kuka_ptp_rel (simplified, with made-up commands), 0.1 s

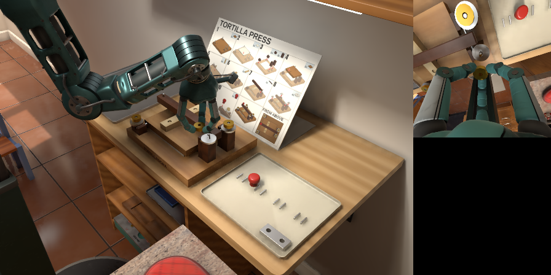R joints 50 11 111 43 -110 114, 378 -220 158, 0 -1 -100, -82 -57 0, 23, tips 0 -21 153, 15 9 152, -18 10 153. Torso joints 838. Base. Camera -172 -780 723, 57 55 -61, 69 -72 -1

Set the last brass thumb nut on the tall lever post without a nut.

PTP_REL {A1 -0.25, A2 -0.38, A3 0.25, A4 -0.13, A5 0.27, A6 0.04}
GRIP(8.2)
SET_middle({middle_x 0.0, middle_y 0.0, middle_z -1.0})
